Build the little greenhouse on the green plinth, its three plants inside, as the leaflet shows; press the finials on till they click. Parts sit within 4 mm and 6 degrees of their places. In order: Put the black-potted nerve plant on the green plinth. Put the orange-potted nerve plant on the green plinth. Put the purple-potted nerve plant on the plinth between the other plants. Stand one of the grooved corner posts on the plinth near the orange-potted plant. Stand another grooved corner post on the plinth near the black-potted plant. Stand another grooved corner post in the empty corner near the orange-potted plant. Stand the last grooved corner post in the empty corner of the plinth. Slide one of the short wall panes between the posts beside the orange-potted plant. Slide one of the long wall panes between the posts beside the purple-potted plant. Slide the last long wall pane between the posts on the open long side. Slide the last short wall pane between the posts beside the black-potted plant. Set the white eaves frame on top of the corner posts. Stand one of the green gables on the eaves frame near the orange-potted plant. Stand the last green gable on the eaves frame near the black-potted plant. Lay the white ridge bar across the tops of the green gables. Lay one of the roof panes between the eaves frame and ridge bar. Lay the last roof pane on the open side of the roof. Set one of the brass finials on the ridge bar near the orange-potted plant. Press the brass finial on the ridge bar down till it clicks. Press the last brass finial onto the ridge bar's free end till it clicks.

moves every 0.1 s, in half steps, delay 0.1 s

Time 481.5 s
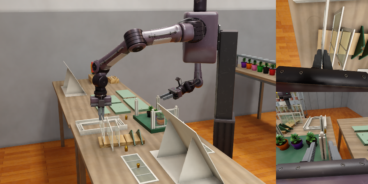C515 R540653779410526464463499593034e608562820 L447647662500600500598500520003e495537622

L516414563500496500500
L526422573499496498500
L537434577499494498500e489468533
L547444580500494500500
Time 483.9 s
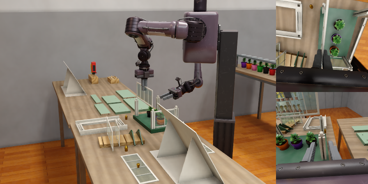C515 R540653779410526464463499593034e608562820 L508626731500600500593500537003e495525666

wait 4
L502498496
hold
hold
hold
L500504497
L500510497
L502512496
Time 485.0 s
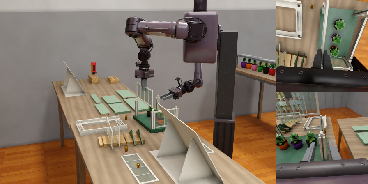C515 R540653779410526464463499593034e608562820 L508627731500600500593501537003e495526666

L502512496
L500512497
L500512497
L502512499
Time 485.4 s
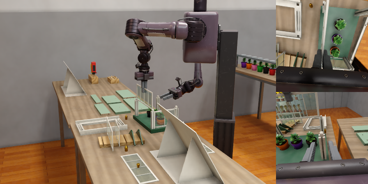C515 R540653779410526464463499593034e608562820 L508630731500600500593500537003e495527666

L503510498
L503506498
hold
hold
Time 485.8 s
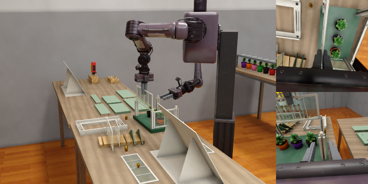C515 R540653779410526464463499593034e608562820 L508632731500600500593500537003e495529667

hold
L502514496
L500534497
L500546497e505524514
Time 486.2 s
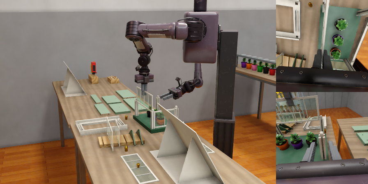C515 R540653779410526464463499593034e608562820 L508635731500600500593500537003e495530667

L502550496e506526515
L500550497e507530512
L503550498e507532510
L502550496e508532511
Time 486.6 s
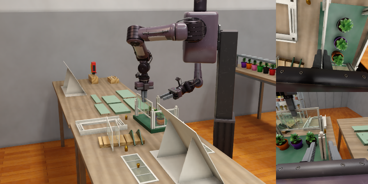C515 R540653779410526464463499593034e608562820 L508648731500600500593500537003e496538670

L500546497500500500500e510530513
L502536499e508522511
L503524498
L500516497
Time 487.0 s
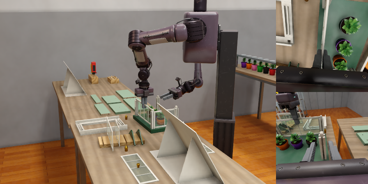C515 R540653779410526464463499593034e608562820 L508656731500600500593500537003e498542672

L502512496
L502506496
hold
L500500497
hold
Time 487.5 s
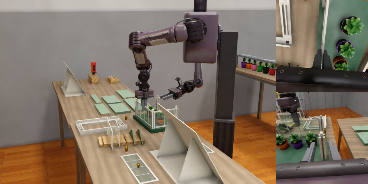C515 R540653779410526464463499593034e608562820 L508659731500600500593500537003e498544672

L500500497500500500513
R500488497
R500478497 L500498497
R502478499 L502488499
R502482499 L502474499
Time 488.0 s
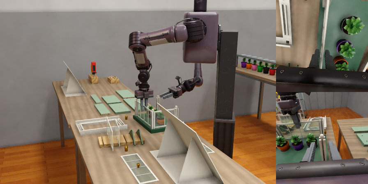C515 R540650779410526464463499593034e608560821 L508658731500600500593500537016e498544672

R503494498 L502464496
R503506498 L502458496
Re492512496 L502450499
L502444499
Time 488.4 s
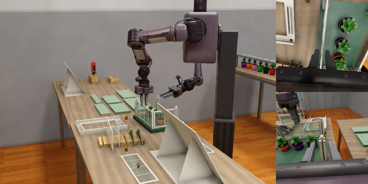C515 R540650779410526464463499593034e608559821 L508650731500600500593500537016e497540670

L500446497
L502454496e496468495
L503472498
L502488499
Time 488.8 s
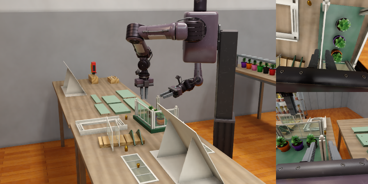C515 R540650779410526464463499593034e608559821 L508639731500600500593500537016e495533668

hold
hold
hold
B500499495
B498498483
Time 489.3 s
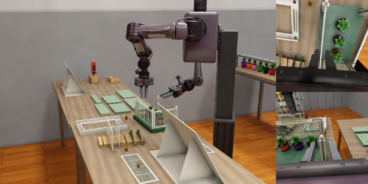C515 R540650779410526464463499593034e608559821 L508639731500600500593500537016e495532669

R502500499 B495495466
B492493450
B491492440
B491491437
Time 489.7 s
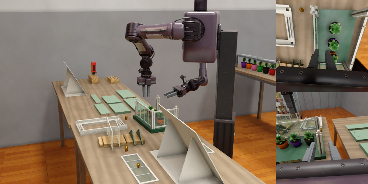C515 R550650785407527473472499596034e622559821 L513639741500600500596500528016e496532680

B491491440
B492493448
B494495461
B497498478
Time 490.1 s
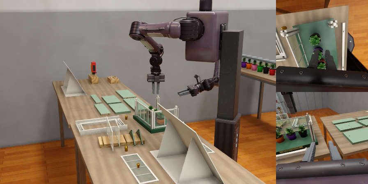C515 R575650796404526492491500600034e653559815 L531639759500600500600500508016e500532704

hold
hold
hold
hold
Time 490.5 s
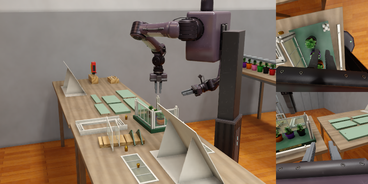C515 R577650796404527494494499600034e655559815 L531639760500600500600500506016e500532705

hold
hold
hold
hold
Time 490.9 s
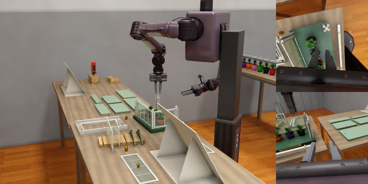C515 R578650796404526494494499600034e655559815 L532639761500600500600500506016e500532705

hold
hold
L498488487500500500503
L494474475500500500506
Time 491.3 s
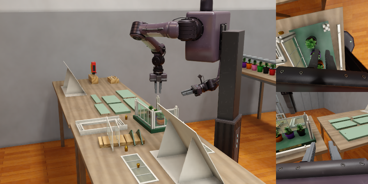C515 R577650796404526494494499600034e655559815 L532639761500600500600500506016e500532705

L484464457
L475460439500498500510
L464460425
L457464415500498500500e466464421
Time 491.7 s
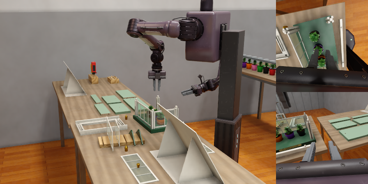C515 R577650796404526494494499600034e655559815 L528632752500600500600500507024e495527696

L452470411500496500500
L449476411500496500500
L446484410500496500500
L445488409500496500500e490482396
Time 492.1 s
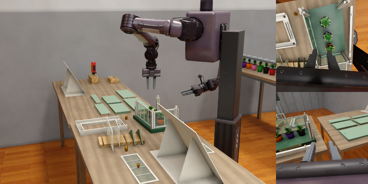C515 R577650796404526494494499600034e655559815 L517625733500600500600500509026e487521675

L443492410499496498500e499484401
L442498411e506492404
L440504412500496500500e512510399
L439506414e520524399
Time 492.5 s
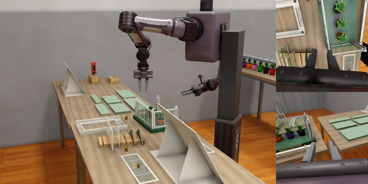C515 R577650796404526494494499600034e655559815 L504623714500600500599499511026e487518652

L437510412498496501500
L437514415498496501500e528524417
L435518419500496500500e531526427
L435522419500496500500
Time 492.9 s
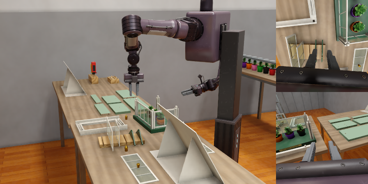C515 R577650796404526494494499600034e655559815 L490626695500600500599500515026e492523629

L435524422
L434528424498496501500e523522461
L434534427e515522474
L436538430501496502500e509512486
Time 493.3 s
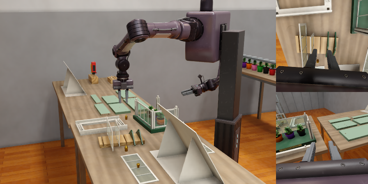C515 R577650796404526494494499600034e655559815 L475632678501600500598499517026e499527617

L439542438501496502500e502510499
L446546448e494522509
L459548465
L475546479
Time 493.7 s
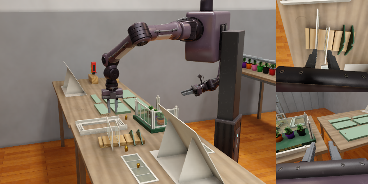C515 R577650796404526494494499600034e655559815 L460643663501600500598499520026e499532617

L488538491
L499526498
L503512498
L503502500
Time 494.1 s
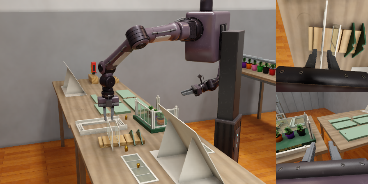C515 R577650796404526494494499600034e655559815 L457651661500600500598500519026e498534619

hold
L502498499500498500500
hold
L502502499
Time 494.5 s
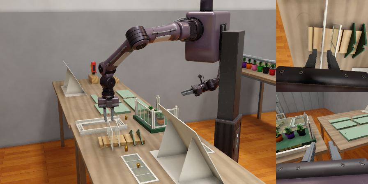C515 R577650796404526494494499600034e655559815 L457651661500600500598500520026e498534619

L503514500
L504526502
L503530500
L503528500
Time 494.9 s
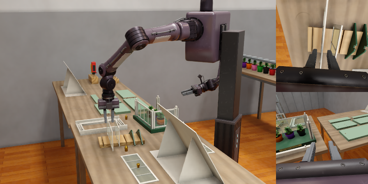C515 R577650796404526494494499600034e655559815 L458654661500600500598500520026e497536621

L502526499
L502524499
L502520499
L502516499
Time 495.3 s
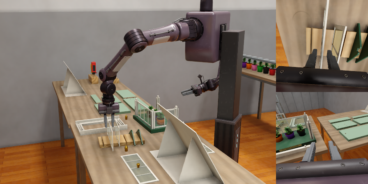C515 R577650796404526494494499600034e655559815 L458660662500600500598500520026e496539624

hold
L503500500
L503498500500500500474
hold
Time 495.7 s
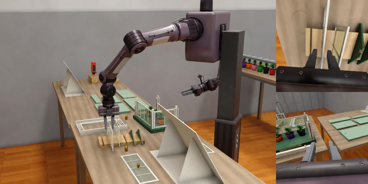C515 R577650796404526494494499600034e655559815 L458663662500600500598500520026e495540625

hold
hold
hold
hold
L502498499
